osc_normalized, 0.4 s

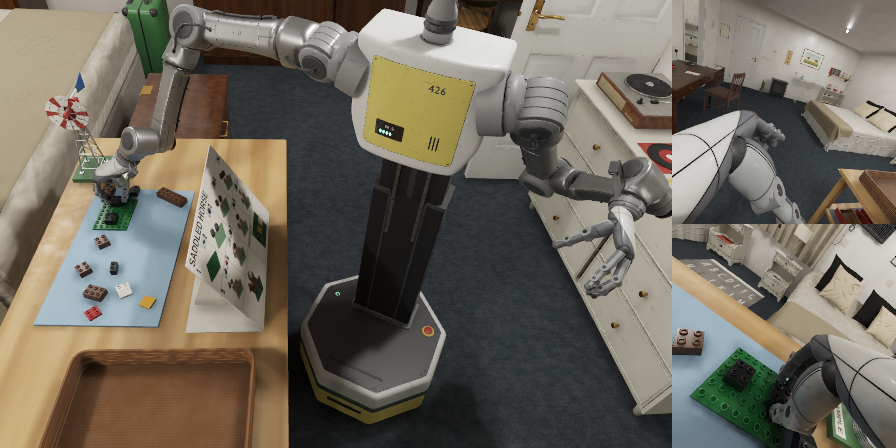R 308 -797 44, 2 0 -100, 45 -89 1, 25, tips 15 28 134, 25 70 135, 7 70 135, -12 47 60. L 248 405 359, 50 -63 -59, -81 -59 -6, 104, tips 9 10 133, 25 -112 135, 6 -113 135, -11 -113 131. Camera 1012 177 1066, -65 -24 -72, -41 91 7

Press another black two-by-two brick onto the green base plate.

[-0.001, -0.003, -0.028, -0.024, 0.010, 0.000, 0.80, 0.000, 0.000, 0.000, 0.000, 0.000, 0.000, 0.000, 0.000, 0.000, 0.000, 0.000, 0.000, 0.000, 0.000, 0.000, 0.000, 0.000, 0.000, -1.00, 0.000, 0.000, 0.000, 0.000, 0.000, 0.000, 0.000, 0.000, 0.000, 0.000, 0.000, 0.000]
